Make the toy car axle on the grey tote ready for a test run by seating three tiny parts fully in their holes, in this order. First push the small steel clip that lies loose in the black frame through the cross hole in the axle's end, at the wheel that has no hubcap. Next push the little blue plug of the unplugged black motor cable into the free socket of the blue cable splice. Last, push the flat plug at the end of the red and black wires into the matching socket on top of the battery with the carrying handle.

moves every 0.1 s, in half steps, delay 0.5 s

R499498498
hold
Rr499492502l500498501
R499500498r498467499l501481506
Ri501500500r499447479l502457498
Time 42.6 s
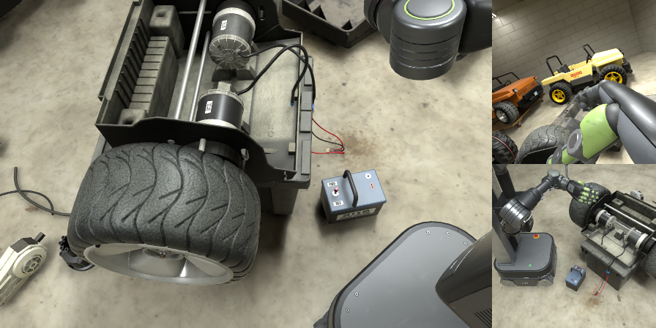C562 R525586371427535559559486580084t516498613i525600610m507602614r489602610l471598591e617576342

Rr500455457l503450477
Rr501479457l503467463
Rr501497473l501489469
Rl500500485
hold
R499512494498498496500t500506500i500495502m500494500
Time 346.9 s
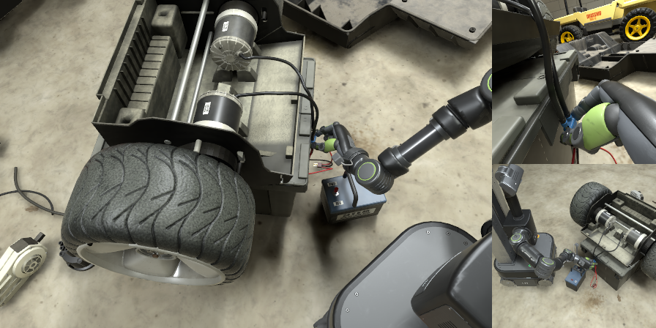C562 R528724383424557530531492595009t514531614i519561612m507551561r488548555l474545551e614657363

hold
hold
R499498498
hold
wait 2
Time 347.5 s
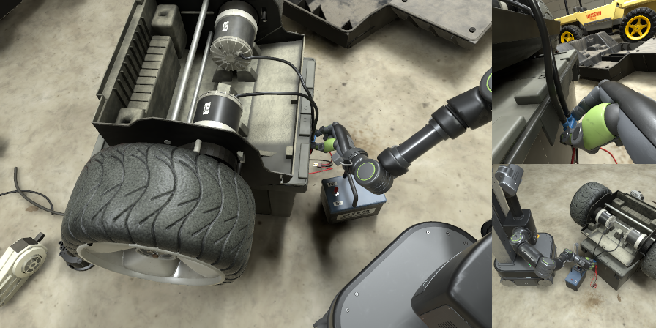C562 R528724383424557530531492595009t514531614i519561612m507551561r488548555l474545551e614657363

R501500497
hold
hold
hold
hold
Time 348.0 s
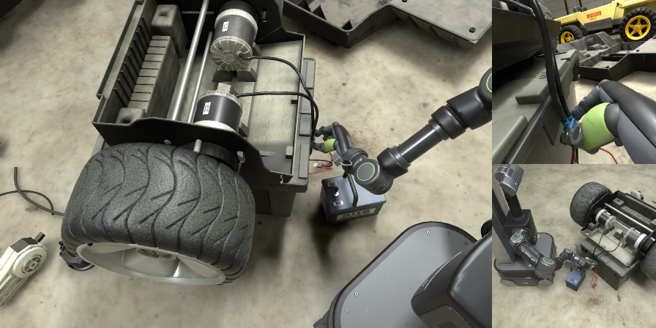C562 R528724383424557530531492595009t514531614i519561612m507551561r488548555l474545551e614657363

R499498498
hold
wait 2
R501500497t505527490i503485495
hold
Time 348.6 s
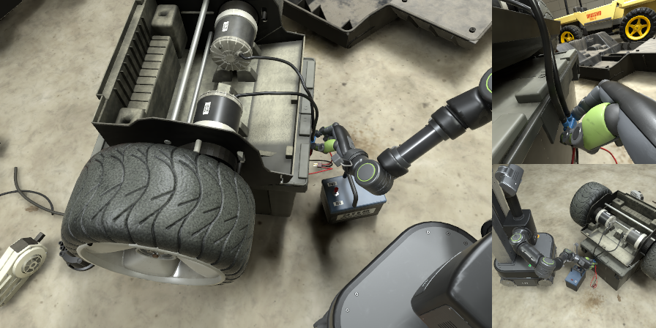C562 R528724383424557530531492595009t514531614i519561612m507551561r488548555l474545551e614657363

hold
hold
hold
hold
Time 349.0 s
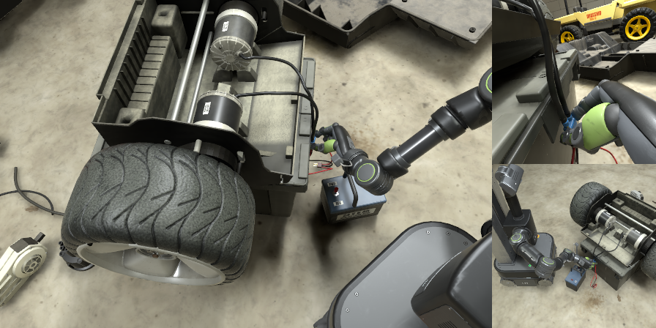C562 R528724383424557530531492595009t514531614i519561612m507551561r488548555l474545551e614657363

hold
hold
hold
R499500498
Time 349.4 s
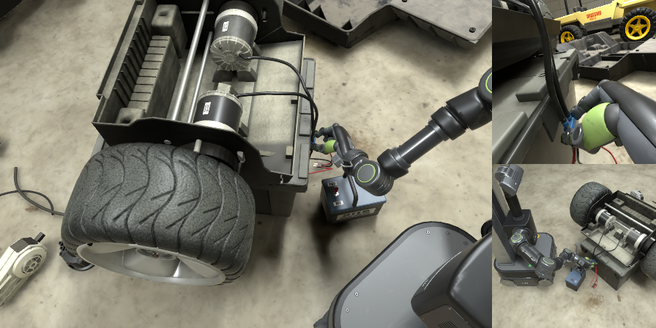C562 R528724382424557530531492595008t513531614i521561612m507551561r488548555l474545551e614657363

hold
R501500497
Rt508527490
hold
hold
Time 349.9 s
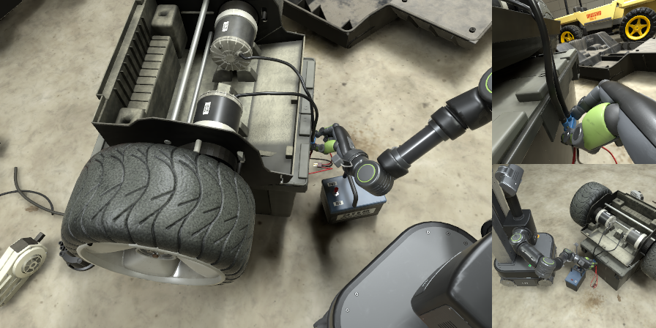C562 R528724382424557530531492595008t513531614i521561612m507551561r488548555l474545551e614657363

hold
hold
hold
hold
hold
